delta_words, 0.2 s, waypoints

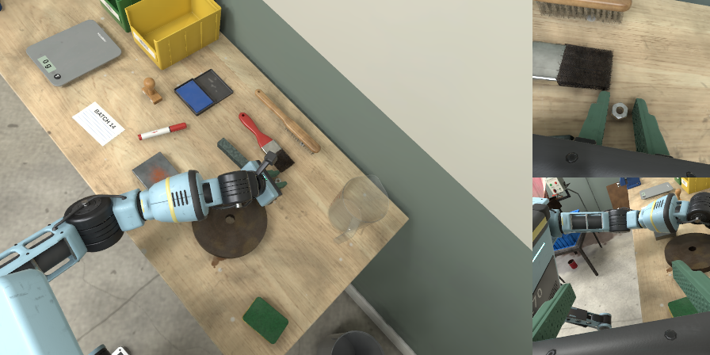R 117 603 -110, -71 36 61, 67 9 73, 110. L 172 877 370, 62 67 41, 55 0 -83, 27. Camera 897, 14 91 39, 99 -15 0

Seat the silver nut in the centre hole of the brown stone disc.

R right 0 L right 0 close 27
